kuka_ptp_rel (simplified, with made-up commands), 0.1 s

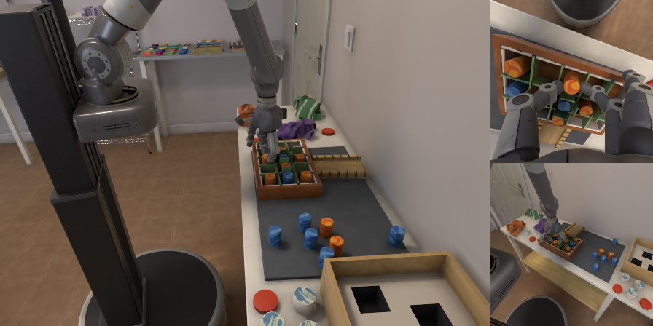R joints 13 37 8 124 -20 23 -92, 491 -47 907, 0 0 -100, -4 100 0, 30, tips 0 -27 175, 30 100 175, 0 26 178, -30 95 176. Torso joints 866. Camera 198 -930 1453, 20 82 -53, 97 -26 -4

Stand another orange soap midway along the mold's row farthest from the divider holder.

PTP_REL {A1 -0.01, A2 -0.04, A3 -0.01, A4 0.05, A5 0.01, A6 -0.03, A7 0.02}
GRIP(33.8)
